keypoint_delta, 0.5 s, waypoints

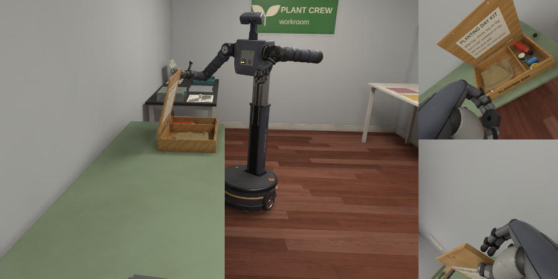R -221 372 2515, 11 4 -99, -97 -23 -12, 17, tips 15 30 125, 24 62 125, 6 62 125, -10 40 66, -21 39 59. L 351 366 2219, 0 100 0, 100 0 7, 26, tips 14 -26 124, 22 -66 125, 6 -66 125, -10 -43 56, -22 -42 51. Base. Camera 1588, 1 33 94, 100 -2 0

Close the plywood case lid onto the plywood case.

R559514497493512500505503501t500501500i500500501m500500499r500500500l500500500 L500500500484500499514500501t500480494i499508498m500512495r500500500l501501501 B500500500
